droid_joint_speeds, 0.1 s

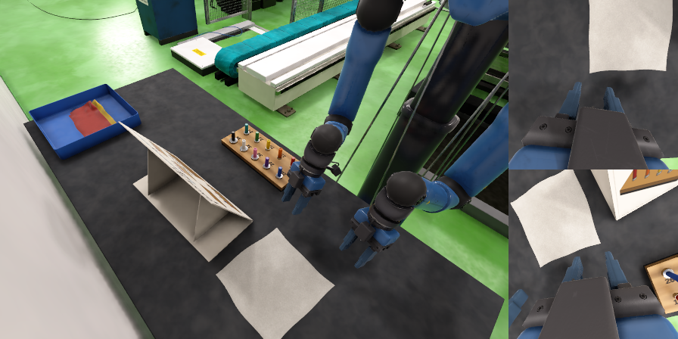R joints -24 5 122 -9 -106 32, 479 -77 131, 37 0 -93, -20 -98 -9, 44. L joints -16 1 127 -6 -106 0, 469 132 131, 38 1 -93, -20 -98 -9, 44. Torso joints 725. Base. Camera 870 178 786, -45 -49 -75, -76 65 3

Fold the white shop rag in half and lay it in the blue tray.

[0.10, 0.23, -0.30, 0.09, -0.06, 0.58, 0.53, 0.08, 0.25, -0.30, 0.07, -0.07, -0.71, 0.53, 0.000, 0.000, 0.000, 0.00]
